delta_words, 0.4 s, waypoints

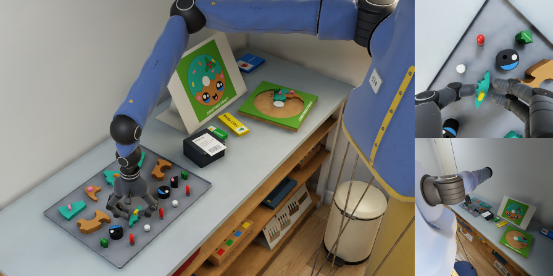R -232 1236 1128, -3 100 0, -100 -3 7, 29, tips 0 -27 159, 15 25 160, -15 25 160. Camera 1276, 1 63 78, 100 -1 0

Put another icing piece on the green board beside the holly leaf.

R down 21 near 1 close 1t500500500i500501500m500500500
